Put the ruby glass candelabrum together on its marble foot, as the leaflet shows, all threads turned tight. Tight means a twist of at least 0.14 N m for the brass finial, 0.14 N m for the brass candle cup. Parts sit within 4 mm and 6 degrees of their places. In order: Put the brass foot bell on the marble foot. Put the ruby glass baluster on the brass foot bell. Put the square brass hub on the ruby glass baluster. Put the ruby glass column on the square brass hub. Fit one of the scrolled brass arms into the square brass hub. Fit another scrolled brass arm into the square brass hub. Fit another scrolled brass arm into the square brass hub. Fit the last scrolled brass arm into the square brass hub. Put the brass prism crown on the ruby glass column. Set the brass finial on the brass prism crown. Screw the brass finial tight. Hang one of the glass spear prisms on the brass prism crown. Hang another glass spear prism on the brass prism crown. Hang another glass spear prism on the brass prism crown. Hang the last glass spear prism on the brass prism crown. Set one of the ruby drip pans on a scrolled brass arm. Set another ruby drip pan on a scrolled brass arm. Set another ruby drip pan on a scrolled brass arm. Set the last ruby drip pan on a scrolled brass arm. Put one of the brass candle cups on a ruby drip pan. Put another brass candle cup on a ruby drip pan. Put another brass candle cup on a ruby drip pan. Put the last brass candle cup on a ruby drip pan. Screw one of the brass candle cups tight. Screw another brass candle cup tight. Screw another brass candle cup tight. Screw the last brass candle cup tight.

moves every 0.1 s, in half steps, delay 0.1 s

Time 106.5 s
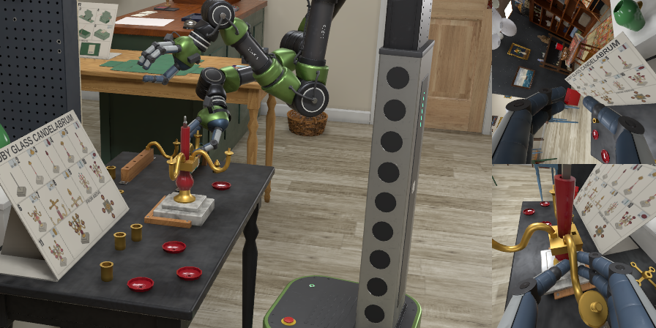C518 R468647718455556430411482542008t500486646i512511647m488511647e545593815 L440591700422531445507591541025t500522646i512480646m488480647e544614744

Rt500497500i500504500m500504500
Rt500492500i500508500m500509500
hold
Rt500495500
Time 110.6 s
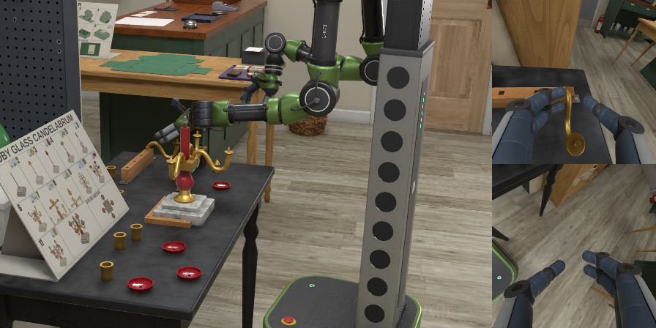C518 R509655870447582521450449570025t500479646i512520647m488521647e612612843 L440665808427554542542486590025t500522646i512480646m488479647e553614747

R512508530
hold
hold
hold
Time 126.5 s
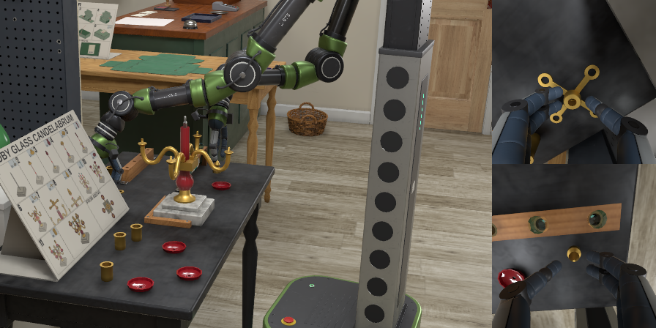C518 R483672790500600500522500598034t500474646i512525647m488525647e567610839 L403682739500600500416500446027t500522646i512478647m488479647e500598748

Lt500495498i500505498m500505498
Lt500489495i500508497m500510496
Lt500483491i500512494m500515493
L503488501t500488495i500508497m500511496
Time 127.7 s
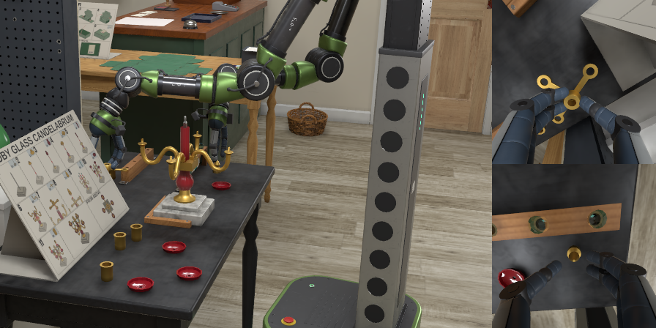C518 R483672790500600500522500598034t500474646i512525647m488525647e567610839 L410659731498600500421498439014t500515644i512484646m488484646e512605745

L561394437497484499500
L563394438497484499500
L570396437498484501500
L576400442500482500500
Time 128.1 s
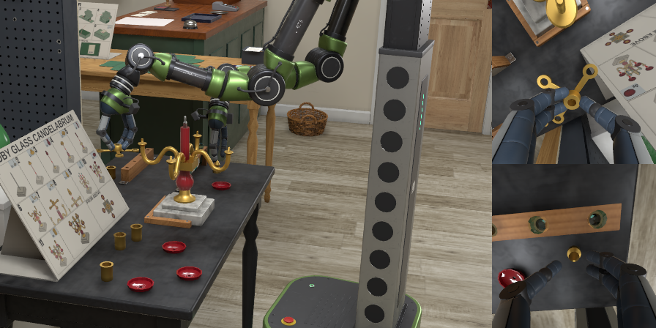C518 R483672790500600500522500598034t500474646i512525647m488525647e567610839 L419642720498600498427497432014t500515644i512484646m488484646e518607743

L584404447499482498500
L591410453501480497500
L599414458501478497500
L607422461501476497500
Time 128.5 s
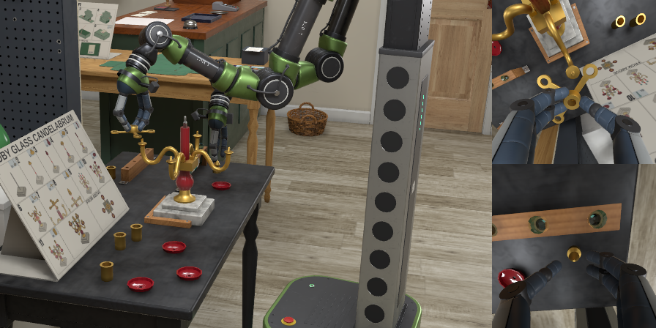C518 R483672790500600500522500598034t500474646i512525647m488525647e567610839 L433626712498600499434497425014t500515644i512484646m488484646e523609741

L612426463501474497500
L614438467503474497500
L612448468503476497500
L601464472501480497500
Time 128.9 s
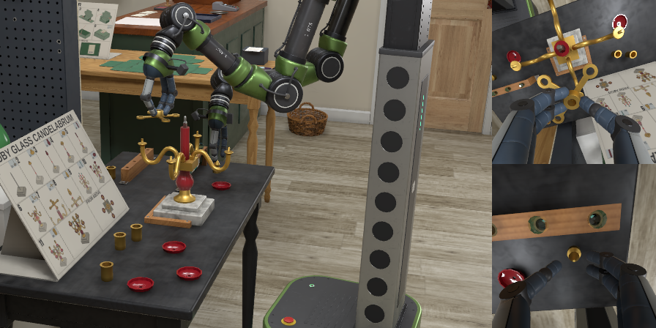C518 R483672790500600500522500598034t500474646i512525647m488525647e567610839 L451615706498600500445499416014t500515644i512484646m488484646e529611740

L581476476501484497500
L554488485
L530494490
L514498497499498498500
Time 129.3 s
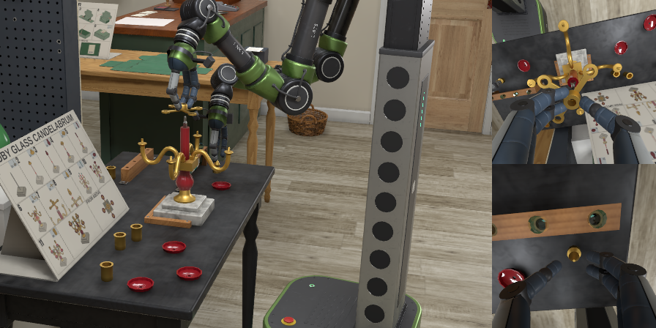C518 R483672790500600500522500598034t500474646i512525647m488525647e567610839 L463611702499600500453500412014t500515644i512484646m488484646e533612740

hold
L503498501
hold
hold
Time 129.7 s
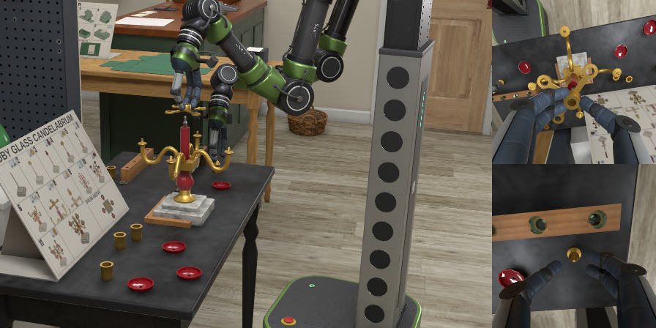C518 R483672790500600500522500598034t500474646i512525647m488525647e567610839 L464611702500600500453500412014t500515644i512484646m488484646e533612740

L500506500503506501500
L497512499506512500500
L500514500506512500500
L500510500
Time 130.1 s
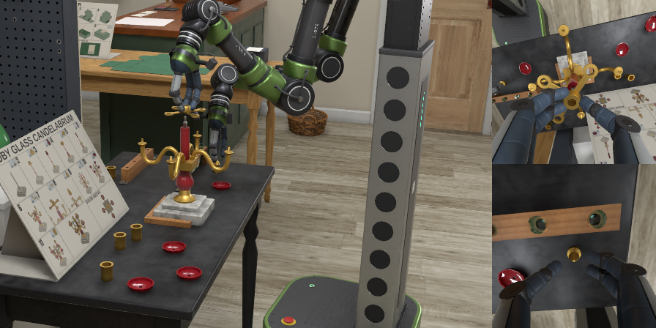C518 R483672790500600500522500598034t500474646i512525647m488525647e567610839 L463613701500600503449502414014t500515644i512484646m488484646e534612740

L503508501
L503508501
L503512501
L503518501
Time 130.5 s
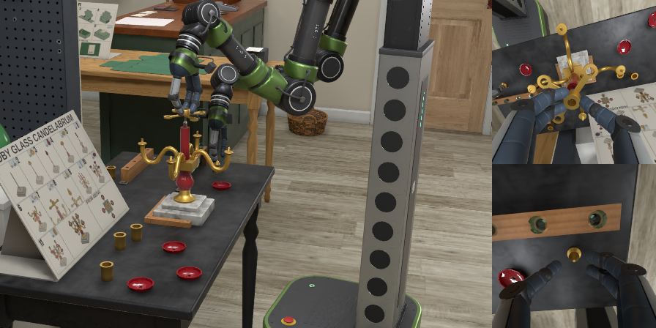C518 R483672790500600500522500598034t500474646i512525647m488525647e567610839 L463615701500600503448503415014t500515644i512484646m488484646e535612740

L503524501
L503528501
L503528501
L503526501
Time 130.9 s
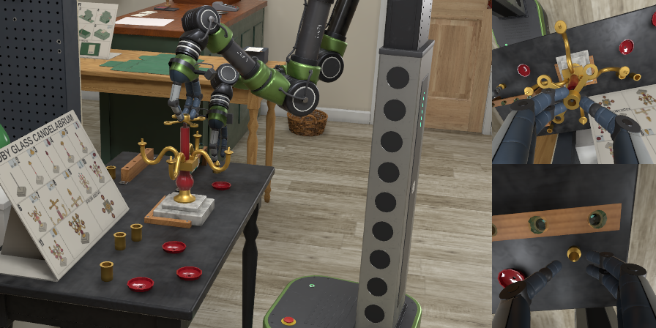C518 R483672790500600500522500598034t500474646i512525647m488525647e567610839 L463619701500600503448503415014t500515644i512484646m488484646e538613741

L503518501
L503510501
Lt500485494m500516493
hold
